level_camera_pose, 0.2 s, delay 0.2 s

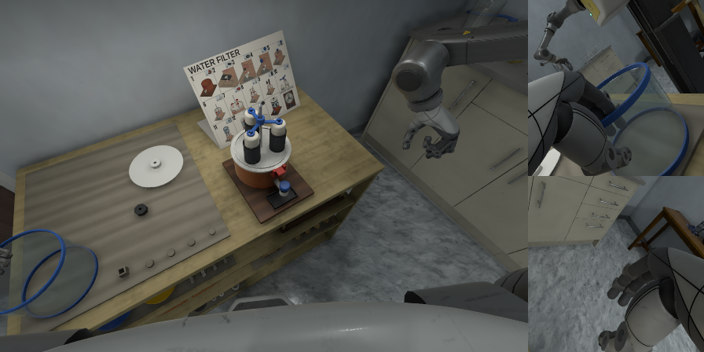R 420 463 408, 0 100 0, 91 0 -42, 42, tips 14 22 134, 26 79 135, 7 80 135, -11 44 71. L -628 556 121, 40 92 -3, -91 40 7, 23, tips 15 -31 134, 25 -71 135, 6 -70 135, -11 -70 131. Base. Head -6 56. Camera 668, 0 83 56, 100 0 0
R605616352500600500591500458042t500500500i500500500m500500500r500500500 L343639280540592497409540507023t500500500i500500500m500500500r500500500 B500500500 E500500

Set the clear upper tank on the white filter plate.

L343640280540592497408540506012t500495500i500505500m500508500r500508500
